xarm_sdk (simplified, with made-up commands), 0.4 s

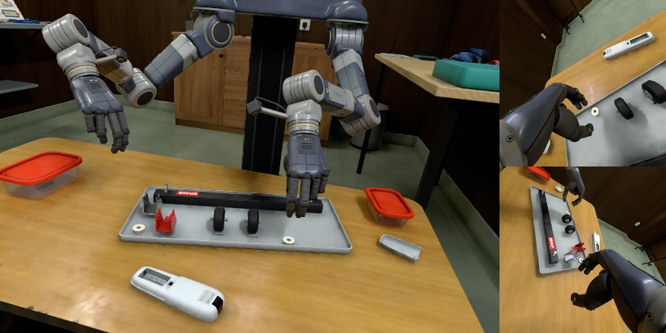R 514 -399 644, -1 0 -100, 68 73 0, 48, tips 15 15 124, 24 77 125, 6 78 125, -10 40 67, -21 39 60. L 634 -8 581, 0 0 -100, -100 0 0, 39, tips 15 -20 124, 24 -74 125, 6 -74 125, -10 -40 67, -21 -39 59. Base. Camera 1195 -140 901, -91 7 -40, 4 100 8
right.set_servo_cartesian([514.1, -399.2, 643.6, -179.8, -0.3, 136.9])
right.set_gripper_position(423)
right.move_thumb(15.1, 14.8, 124.4)
right.move_index(23.8, 77.3, 125.5)
right.move_middle(5.9, 78.0, 125.4)
right.move_ring(-9.7, 40.4, 66.7)
right.move_little(-21.2, 39.2, 59.7)
left.set_servo_cartesian([633.7, -8.3, 581.0, 179.8, 0.1, -89.7])
left.set_gripper_position(342)
left.move_thumb(15.0, -20.3, 124.4)
left.move_index(23.8, -73.8, 125.4)
left.move_middle(5.8, -74.1, 125.4)
left.move_ring(-9.6, -40.1, 66.5)
left.move_little(-21.1, -39.2, 59.4)
base.move(0.0, 0.0, 0.0)

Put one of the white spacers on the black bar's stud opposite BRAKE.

right.set_servo_cartesian([561.4, -320.8, 603.7, -180.1, -0.1, 166.0])
right.set_gripper_position(388)
right.move_thumb(15.2, 17.2, 124.0)
right.move_index(23.6, 76.7, 125.1)
right.move_middle(5.9, 76.9, 124.9)
right.move_ring(-9.7, 40.4, 65.6)
right.move_little(-21.2, 39.2, 59.5)
left.set_servo_cartesian([632.9, -8.1, 580.9, 179.9, 0.0, -89.9])
left.set_gripper_position(272)
left.move_thumb(15.7, -28.2, 122.8)
left.move_index(23.2, -67.7, 124.8)
left.move_middle(5.8, -68.0, 124.2)
left.move_ring(-9.8, -40.4, 66.4)
left.move_little(-20.6, -39.3, 59.4)
base.move(0.0, -0.1, 0.0)
